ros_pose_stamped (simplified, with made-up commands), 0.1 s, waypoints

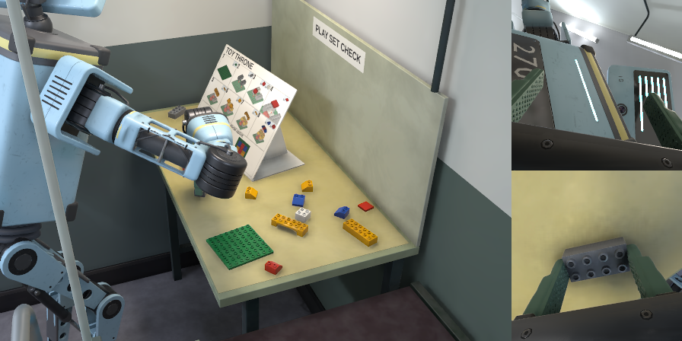R 361 -280 22, -1 0 -100, -88 -48 1, 62. L 233 109 240, -4 -82 57, 63 42 65, 110. Base. Camera -590 -1353 987, 62 57 -54, 67 -74 0
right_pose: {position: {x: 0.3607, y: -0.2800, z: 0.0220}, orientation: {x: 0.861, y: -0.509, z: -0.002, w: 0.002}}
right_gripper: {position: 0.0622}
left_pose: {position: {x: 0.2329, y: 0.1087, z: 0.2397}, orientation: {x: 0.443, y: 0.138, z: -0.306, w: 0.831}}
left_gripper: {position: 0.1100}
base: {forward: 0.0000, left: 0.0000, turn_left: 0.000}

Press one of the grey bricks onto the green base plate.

right_pose: {position: {x: 0.3593, y: -0.2838, z: 0.0469}, orientation: {x: 0.859, y: -0.512, z: -0.001, w: 0.001}}
right_gripper: {position: 0.0525}
left_pose: {position: {x: 0.2331, y: 0.1086, z: 0.2400}, orientation: {x: 0.443, y: 0.138, z: -0.306, w: 0.831}}
base: {forward: -0.0001, left: 0.0002, turn_left: 0.000}
